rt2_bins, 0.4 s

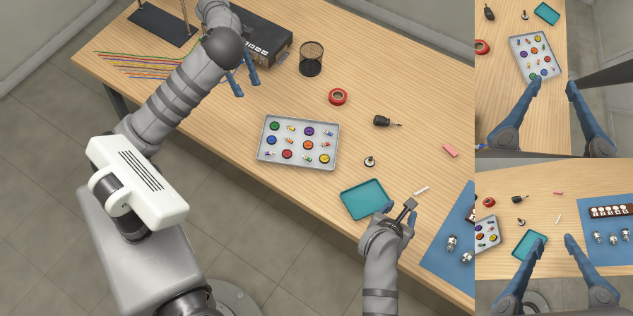R 645 -144 149, 65 37 -66, 51 -86 2, 47. L 460 389 214, 7 -63 -78, -94 -31 17, 55. Camera 92 -465 1393, 17 47 -86, 89 -45 -7

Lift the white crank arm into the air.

0 191 158 104 130 133 82 192 172 91 120 124 152 91 172
